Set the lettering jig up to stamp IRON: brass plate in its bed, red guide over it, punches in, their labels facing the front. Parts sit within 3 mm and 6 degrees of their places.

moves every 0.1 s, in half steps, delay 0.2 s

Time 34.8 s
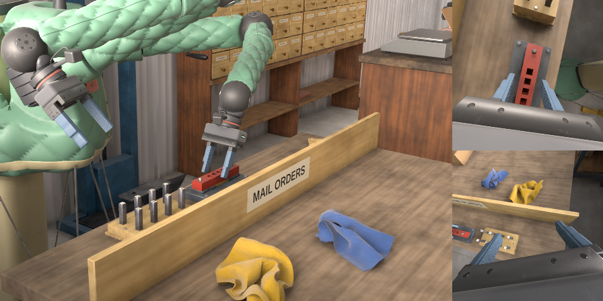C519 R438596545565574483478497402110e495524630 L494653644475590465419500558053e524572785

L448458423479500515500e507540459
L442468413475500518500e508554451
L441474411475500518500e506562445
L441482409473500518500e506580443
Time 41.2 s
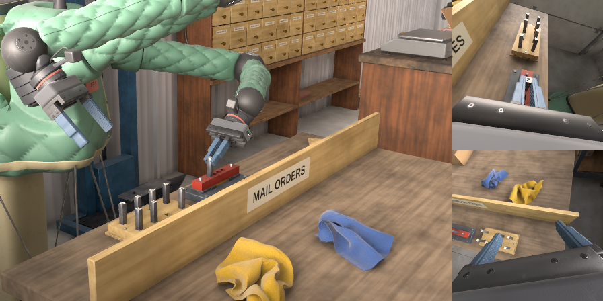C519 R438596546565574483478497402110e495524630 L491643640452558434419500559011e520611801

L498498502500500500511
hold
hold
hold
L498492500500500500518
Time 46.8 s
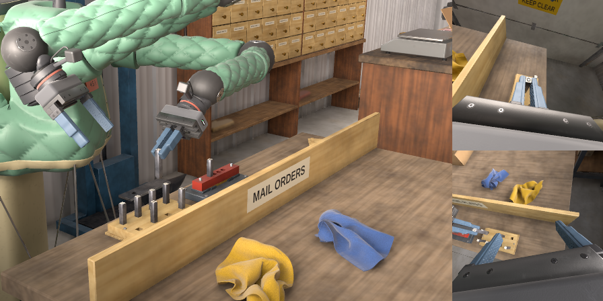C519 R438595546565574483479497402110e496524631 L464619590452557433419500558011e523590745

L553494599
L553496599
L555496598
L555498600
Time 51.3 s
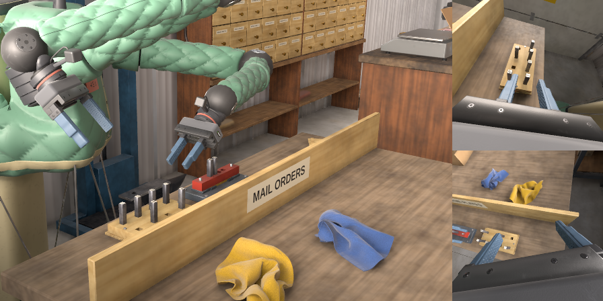C519 R438595546565574483478497402110e496524630 L469636613452558434419500559040e524603774

L459512456
L476506475
L490500492
L494498499
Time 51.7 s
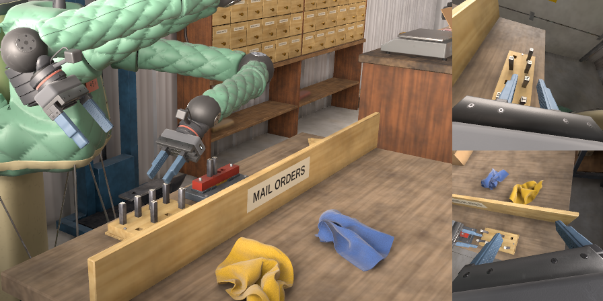C519 R438596545565574483478497402110e496524630 L460640601452558435419499559040e524602758

L497496503500500498500
hold
hold
hold
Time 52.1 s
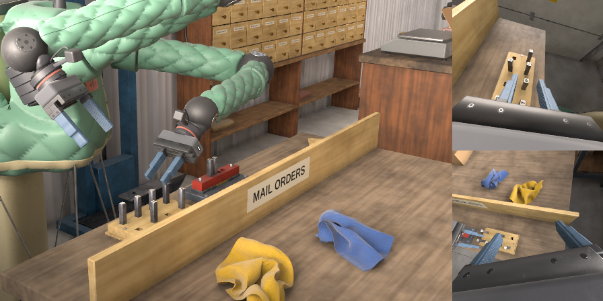C519 R438595546565574483478497402110e496524630 L459640600452558434419500559040e524602756

hold
L495510495
L490522490
L487530489
L490530490
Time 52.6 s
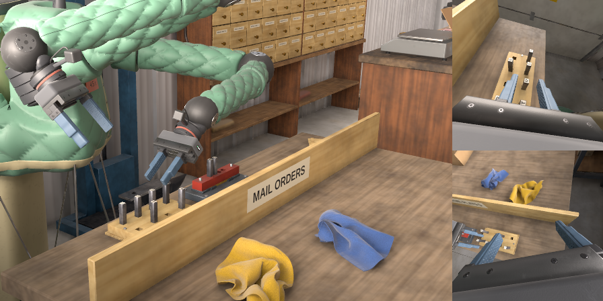C519 R438596545565574483478497402110e496524630 L459640600452558434419500559040e524602755

L492526493
L493520497
L496512501498500500500
L496504501
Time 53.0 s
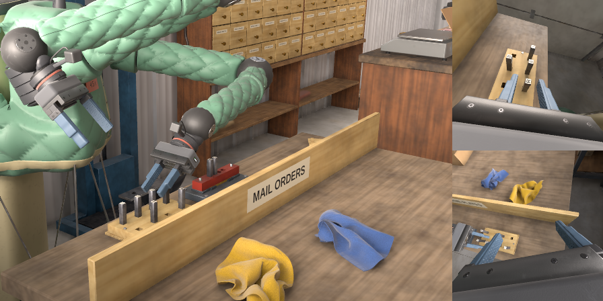C519 R438596545565574483478497402110e496524630 L457647597452558434419500559040e523606752

hold
L498496500500500500460
hold
hold
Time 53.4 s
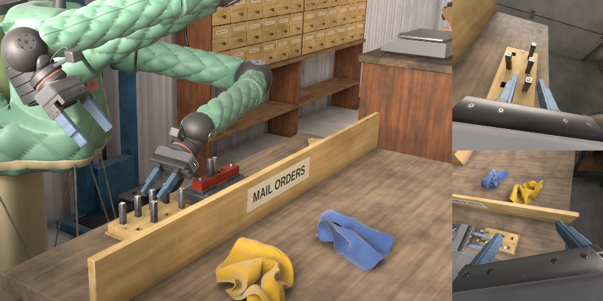C519 R438595546565574483478497402110e496524630 L457649597452558434419500559040e523608752

hold
hold
hold
hold
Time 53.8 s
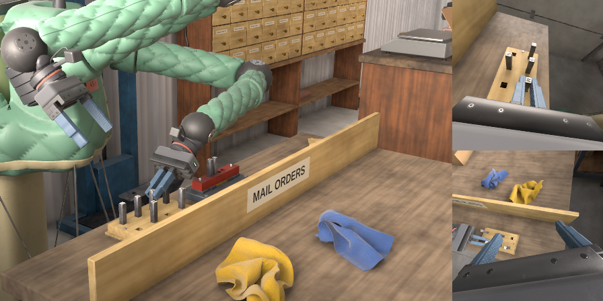C519 R438596545565574483478497402110e496524630 L457649597452558434419500559011e523608752

hold
L497476503
L499450504
L502424508e505464503
L507412513
L519404529
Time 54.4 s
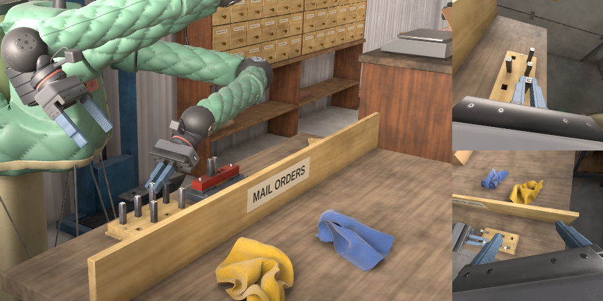C519 R438596545565574483478497402110e496524630 L457645597452558434419500559011e523605752

L533406546
L552418566
L559440579
L564462586
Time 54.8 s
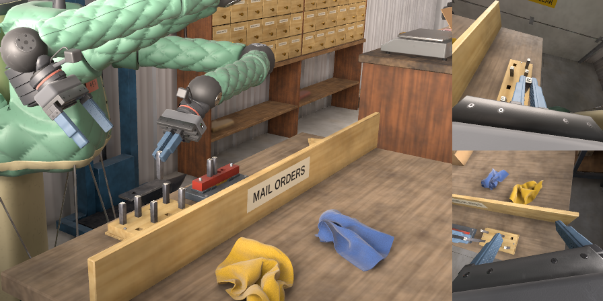C519 R438595545565574483479497402110e496524631 L462625604452558434419500559011e525595759

L569474589
L571486591e493524598
L572492593e489524599
L572496593e484530596
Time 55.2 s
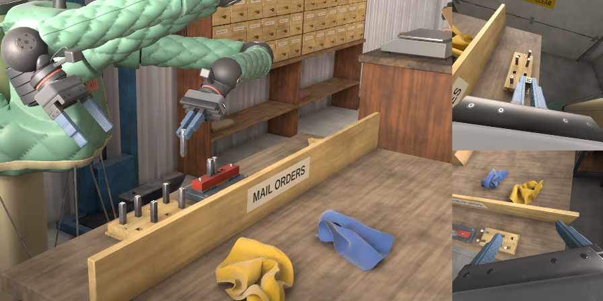C519 R438595546565574483478497402110e496524630 L476617622452558434419500559011e525596778

L569498591
L561510581
L550528567
L530554541
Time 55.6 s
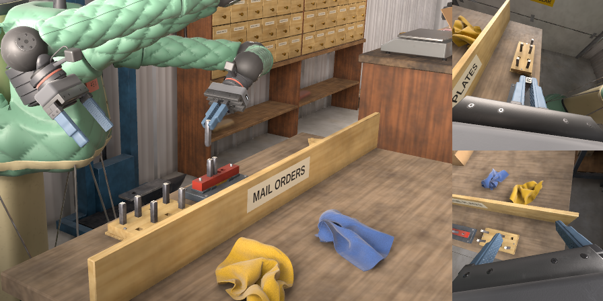C519 R438595546565574483478497402110e495524630 L491617640452558434419500559011e522599799

L515580519
L501576504
L498554502
L498528502
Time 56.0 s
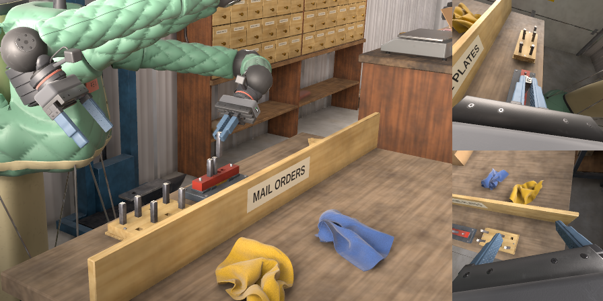C519 R438596546565574483478497402110e495524630 L496630647452558434419500559011e518608808

L498510502
hold
hold
hold
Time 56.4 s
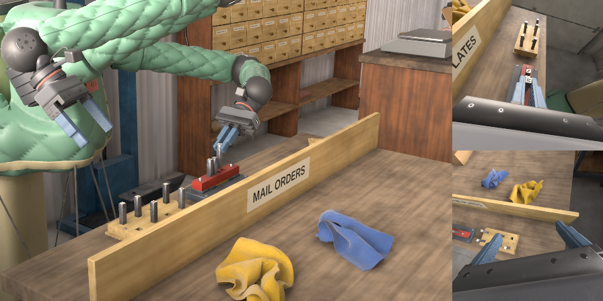C519 R438595546565574483478497402110e495524630 L496636648452558434419500559011e517613809

L498504502e500504498
L498514502
L498520502
L496522501
L496524501
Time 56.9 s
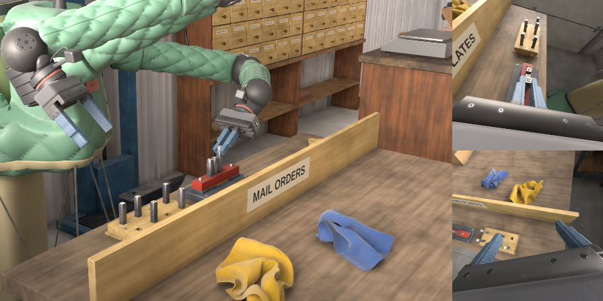C519 R438596546565574483478497402110e495524630 L496638647452558434419500559011e517613809

L498526502
L498516502
L498504502
hold
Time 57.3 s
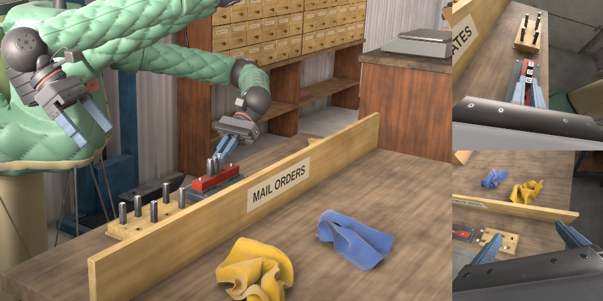C519 R438596546565574483478497402110e495524630 L496644647452558434419500559011e516616809

hold
L498496502500500500511
hold
hold
hold
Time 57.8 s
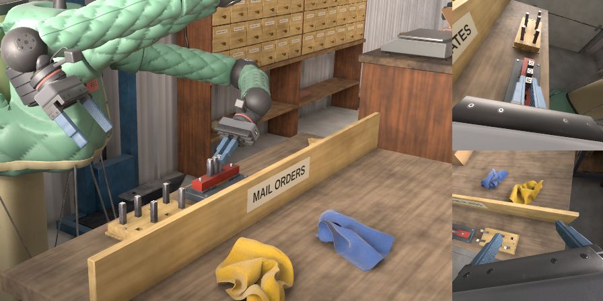C519 R438596545565574483478497402110e495524630 L496644647452558434419500559019e516617809

L496486501500500500518
L495462497
L482446482
L462446457
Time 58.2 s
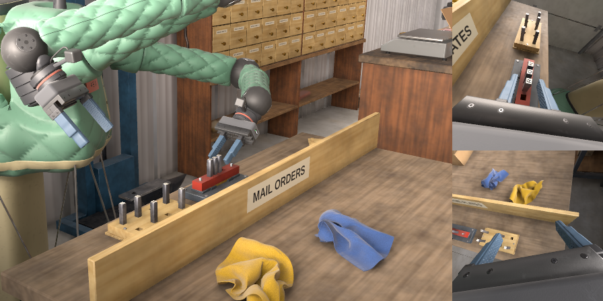C519 R438595546565574483478497402110e495524630 L496642647452558434419500559040e516616809

L442458433e523474427
L435474418e522478415
L430488413e520482403
L427496412e515492400
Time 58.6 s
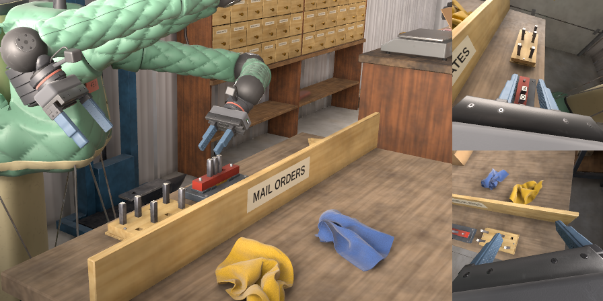C519 R438596545565574483478497402110e495524630 L488633637452558434419500559040e520610800

L425502412
L426506414
L425510412
L430512413
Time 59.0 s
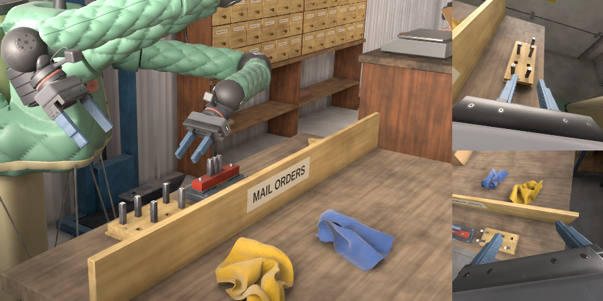C519 R438595545565574483478497402110e496524630 L474633618452558434419499559040e524606780

L430512415
L428514414e489498394
L428514414e485498395
L430512417e482496402
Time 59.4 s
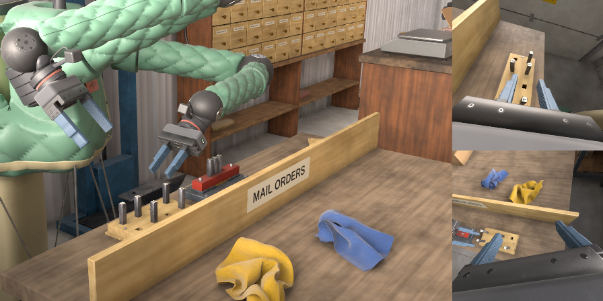C519 R438596545565574483478497402110e496524630 L459637600452558435419499559040e524604758

L439510429e481502414
L453506447e481510433
L473504469e487514462
L487500489e495510485
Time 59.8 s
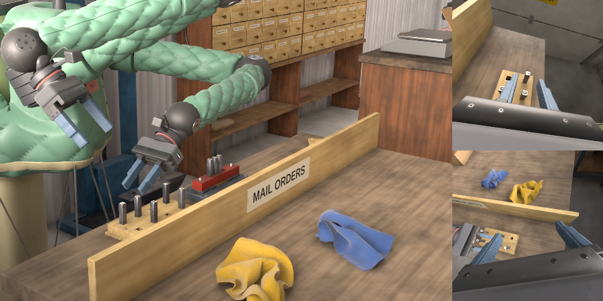C519 R438596545565574483478497402110e496524631 L447640583452558434419499559040e520601737

Le497514495
L497496503
hold
hold
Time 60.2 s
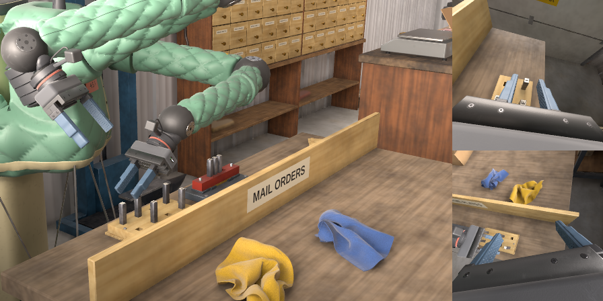C519 R438596546565574483478497402110e496524631 L444640580452558434419500559040e519601732

hold
hold
L498496502
L496502499
L492514493498498498500
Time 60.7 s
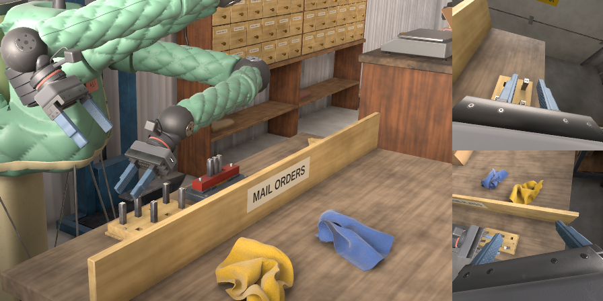C519 R438596545565574483478497402110e496524631 L444640580452558434419499559040e519601732

L488524490
L490528490
L490528492
L495524495
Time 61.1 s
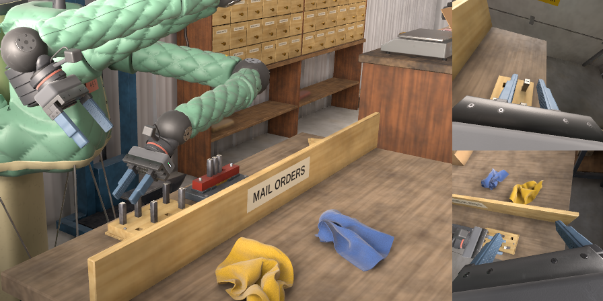C519 R438596546565574483478497402110e496524631 L443643579453557433419500558040e518602730

L496516499
hold
hold
hold
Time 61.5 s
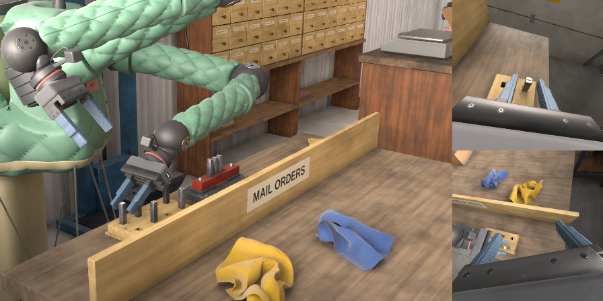C519 R438596545565574483478497402110e496524631 L442649577453557433419500558040e517606729

L498496502500500500460
hold
hold
hold
hold
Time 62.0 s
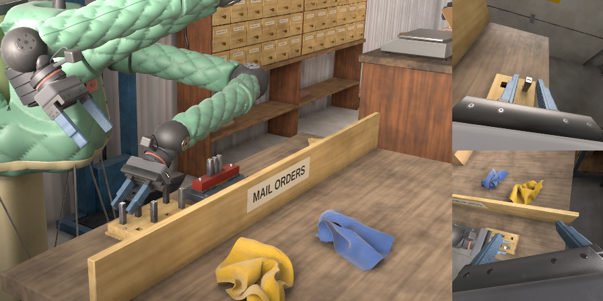C519 R438596545565574483478497402110e496524631 L442649577452557433419500558026e517606729

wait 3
L497478503
L497454503
L499430504
L504418509
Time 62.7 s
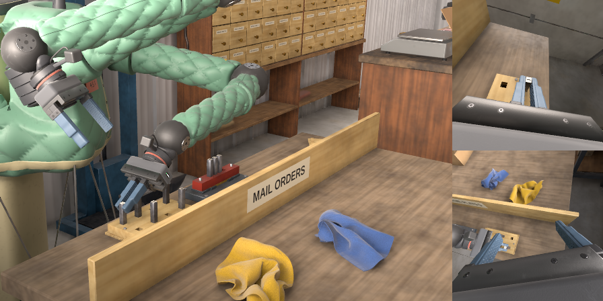C519 R438596545565574483478497402110e496524631 L442649577452557433419500558011e518605729

L515408523
L528408541
L544420560
L553440574e520494580
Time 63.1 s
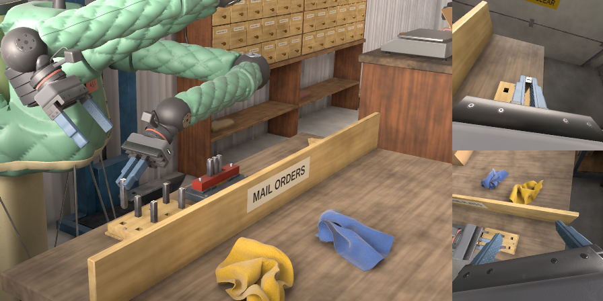C519 R438596545565574483478497402110e496524631 L443635578453558433419500558011e519597731

L561462583e518510592
L562476585e515524595
L567488588e513532604
L565496588
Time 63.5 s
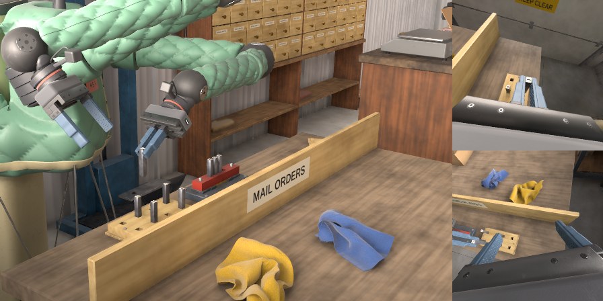C519 R438595546565574483479497402110e496524631 L453621591453557433419501558011e523592747

L565496588
L565496588
L567496590
L564498586
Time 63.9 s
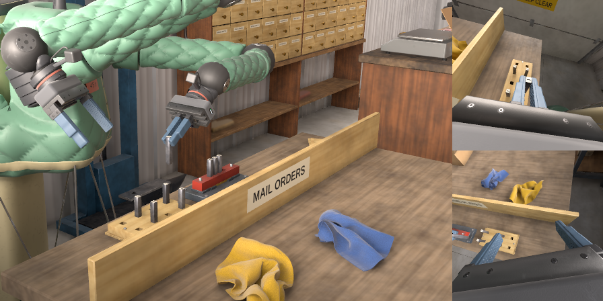C519 R438595546565574483478497402110e495524631 L468619611453557433419500558011e525597768

L564498586
L567498588e485522589
L567496588
L564498586
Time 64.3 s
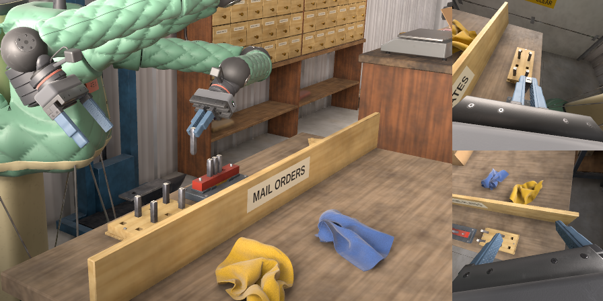C519 R438595546565574483478497402110e495524630 L482619629453557433419501558011e523602789

L556508578
L547522565
L530550541
L515572519
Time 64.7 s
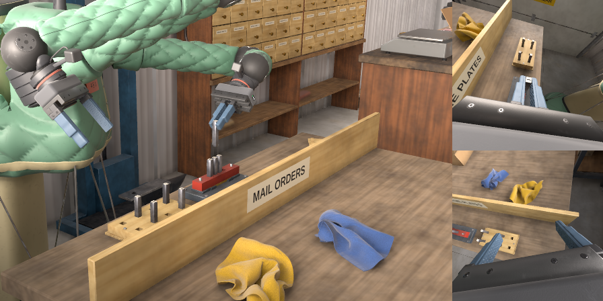C519 R438595546565574483478497402110e495525630 L495619646453557433419501558011e519606807

L501568506
L498548502e493528504
L498526502
L498508502
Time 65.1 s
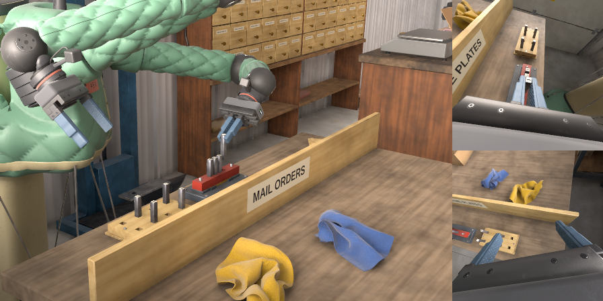C519 R438596546565574483478497402110e495525630 L499632652452557433419500558011e516614813

hold
hold
hold
L498506502
